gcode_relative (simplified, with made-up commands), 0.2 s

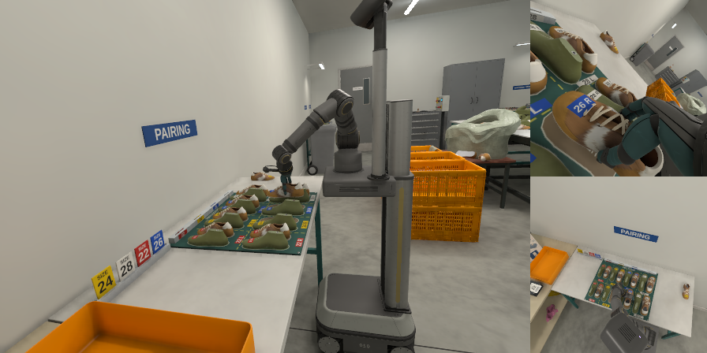R 338 194 87, 0 0 -100, -1 -100 0, 50, tips 13 7 105, 17 70 105, 3 68 105. Base. Camera 92 1368 464, 27 -93 -24, -96 -26 -9

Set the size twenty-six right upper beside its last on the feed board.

G91 G1 X-0.4 Y0.0 Z-22.2 A0.0 B0.0 C0.0 S34.9
